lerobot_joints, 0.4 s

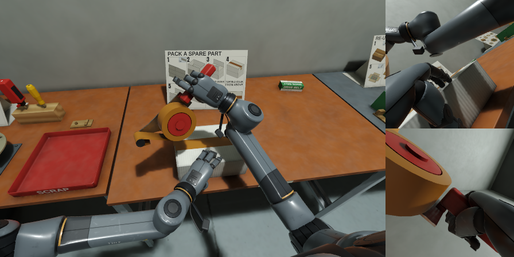R joints 9 21 -7 103 -52 33 41, 605 -114 1154, 92 39 -7, -21 64 74, 0, tips 30 72 98, 26 75 122, 6 31 74, -11 23 74. L joints 44 34 -93 107 -48 -45 105, 420 -159 902, 45 -47 -76, -54 54 -64, 89, tips 17 6 124, 28 -99 125, 6 -100 125, -17 -99 121. Torso joints 688. Base. Head -14 46. Camera 126 -19 1444, 68 -17 -72, -25 -97 0
{"right_j1.pos": 8.7, "right_j2.pos": 20.9, "right_j3.pos": -7.2, "right_j4.pos": 103.1, "right_j5.pos": -52.4, "right_j6.pos": 32.8, "right_j7.pos": 41.4, "right_grip.pos": 0, "right_thumb_x.pos": 30.1, "right_thumb_y.pos": 72.4, "right_thumb_z.pos": 98.1, "right_index_x.pos": 26.2, "right_index_y.pos": 74.9, "right_index_z.pos": 121.8, "right_middle_x.pos": 5.6, "right_middle_y.pos": 30.9, "right_middle_z.pos": 74.2, "right_ring_x.pos": -11.4, "right_ring_y.pos": 23.5, "right_ring_z.pos": 74.3, "left_j1.pos": 44.3, "left_j2.pos": 33.9, "left_j3.pos": -92.7, "left_j4.pos": 106.7, "left_j5.pos": -47.7, "left_j6.pos": -45.0, "left_j7.pos": 104.8, "left_grip.pos": 92, "left_thumb_x.pos": 16.7, "left_thumb_y.pos": 5.8, "left_thumb_z.pos": 123.6, "left_index_x.pos": 28.4, "left_index_y.pos": -99.2, "left_index_z.pos": 125.2, "left_middle_x.pos": 5.6, "left_middle_y.pos": -99.5, "left_middle_z.pos": 124.9, "left_ring_x.pos": -17.2, "left_ring_y.pos": -98.8, "left_ring_z.pos": 121.2, "t1.pos": 687.8, "forward.pos": 0.0, "left.pos": 0.0, "turn_left.pos": 0.0, "pan.pos": -14.3, "tilt.pos": 45.8}

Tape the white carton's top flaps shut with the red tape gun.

{"right_j1.pos": 2.3, "right_j2.pos": 17.9, "right_j3.pos": -7.0, "right_j4.pos": 108.4, "right_j5.pos": -54.9, "right_j6.pos": 19.7, "right_j7.pos": 51.1, "right_grip.pos": 0, "right_thumb_x.pos": 32.7, "right_thumb_y.pos": 91.4, "right_thumb_z.pos": 75.4, "right_index_x.pos": 25.2, "right_index_y.pos": 65.0, "right_index_z.pos": 119.9, "right_middle_x.pos": 5.6, "right_middle_y.pos": 32.3, "right_middle_z.pos": 71.0, "right_ring_x.pos": -11.4, "right_ring_y.pos": 22.4, "right_ring_z.pos": 72.1, "left_j1.pos": 44.6, "left_j2.pos": 33.7, "left_j3.pos": -93.0, "left_j4.pos": 106.2, "left_j5.pos": -45.3, "left_j6.pos": -44.9, "left_j7.pos": 103.9, "left_grip.pos": 77, "left_thumb_x.pos": 16.9, "left_thumb_y.pos": 5.8, "left_thumb_z.pos": 123.6, "left_index_x.pos": 27.4, "left_index_y.pos": -93.2, "left_index_z.pos": 125.2, "left_middle_x.pos": 5.6, "left_middle_y.pos": -92.5, "left_middle_z.pos": 124.9, "left_ring_x.pos": -17.5, "left_ring_y.pos": -99.1, "left_ring_z.pos": 120.7, "t1.pos": 687.7, "forward.pos": 0.0, "left.pos": 0.0, "turn_left.pos": 0.0, "pan.pos": -14.3, "tilt.pos": 45.8}
